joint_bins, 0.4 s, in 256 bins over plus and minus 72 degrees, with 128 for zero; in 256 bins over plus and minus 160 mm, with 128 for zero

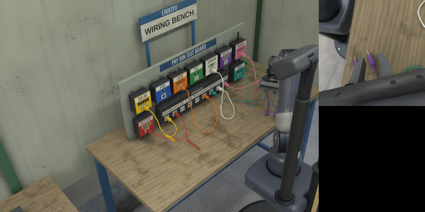R joints 44 31 86 11 92 -162, 338 -211 70, -20 46 -87, 91 42 1, 31. Torso joints 405. Base. Camera -602 1150 1242, 67 -46 -58, -62 -78 -8

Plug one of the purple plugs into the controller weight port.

128 130 129 124 127 120 71 128 128 128 128
